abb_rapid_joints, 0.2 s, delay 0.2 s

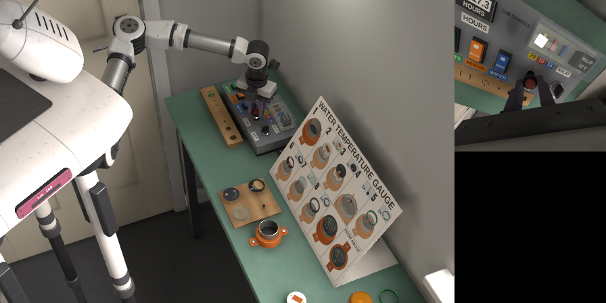R joints -34 103 99 96 77 80 -71, 756 -121 86, -1 0 -100, 19 -98 0, 26. Torso joints 612. Base. Camera -347 -982 1514, 49 44 -76, 64 -77 -3
MoveAbsJ [-34.2,102.9,99.3,96.4,77.4,80.0,-71.0], vmax, fine, tool0;
g_MoveTo 26.2;
Set_torso [611.7];
Set_base [0.0,0.0,0.0];

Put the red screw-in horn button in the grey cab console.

MoveAbsJ [-34.1,102.6,99.6,96.3,78.1,79.3,-71.0], vmax, fine, tool0;
g_MoveTo 0.0;
Set_base [0.0,0.1,0.0];
